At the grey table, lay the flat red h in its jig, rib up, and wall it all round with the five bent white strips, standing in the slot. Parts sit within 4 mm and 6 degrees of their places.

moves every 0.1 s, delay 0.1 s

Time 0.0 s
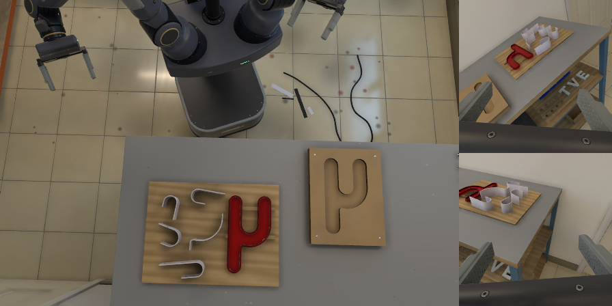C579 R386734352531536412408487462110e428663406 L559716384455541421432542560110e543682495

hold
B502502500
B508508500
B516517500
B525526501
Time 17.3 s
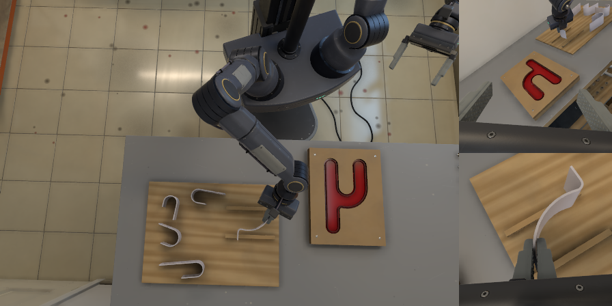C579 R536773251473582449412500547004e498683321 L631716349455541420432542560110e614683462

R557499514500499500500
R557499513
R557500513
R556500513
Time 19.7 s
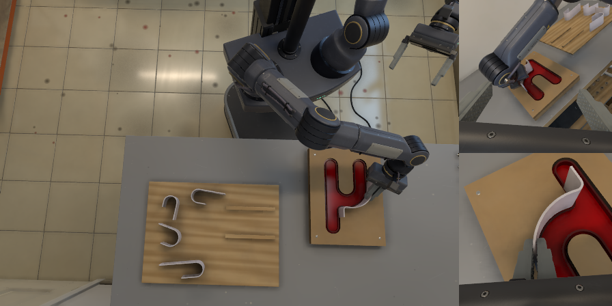C579 R619779269475582448410500543004e561706311 L631716349455541420432542560110e614683462

R503501501
R502501503
hold
R500501503
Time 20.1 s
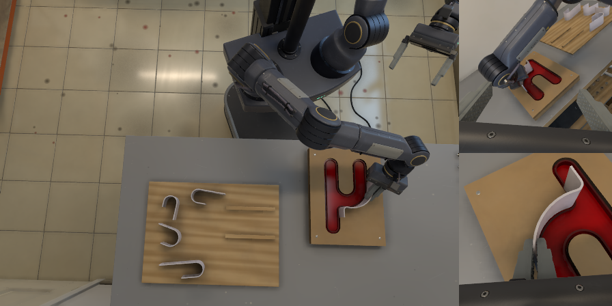C579 R620779269475582448410500543004e562707311 L631716349455541420432542560110e614683462

R499501501
R500502501
R501502500
hold
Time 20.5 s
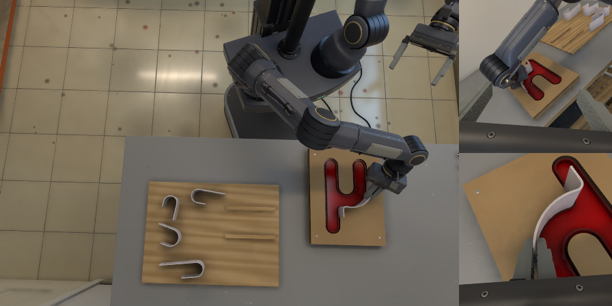C579 R620780269475582448410500543004e561707311 L631716349455541420432542560110e614683462

hold
hold
R500502502
R500504502500500500518
hold
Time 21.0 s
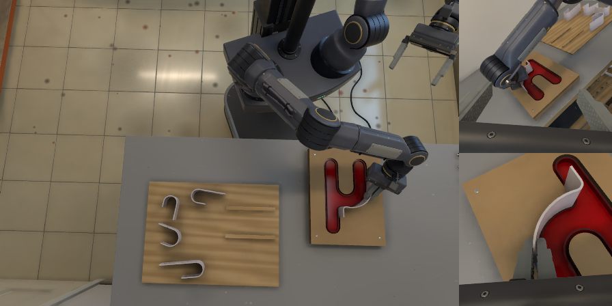C579 R620781269475582448410500543004e561707311 L631716349455541420432542560110e614683462

hold
hold
hold
hold
R501498501500500500505
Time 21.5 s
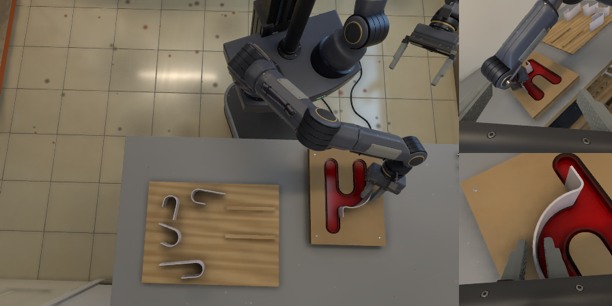C579 R620781269475582448410500543022e561707311 L631716349455541420432542560110e614683462

R501486501
R498472500
R485466495500499500500
R469469489500498500500
